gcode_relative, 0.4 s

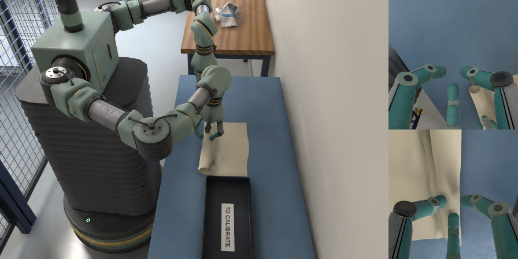R 485 -148 846, -11 0 -99, -85 52 9, 24, tips 0 -20 146, 17 10 147, -17 10 146. L 453 72 893, 0 0 -100, 98 21 0, 25, tips 0 20 147, 17 -10 146, -18 -10 146. Base. Camera 557 -966 1661, -10 71 -69, 99 12 -2

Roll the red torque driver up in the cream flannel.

T1 G91 G1 X27.6 Y0.0 Z-1.5 A0.0 B0.0 C0.0 S24.7
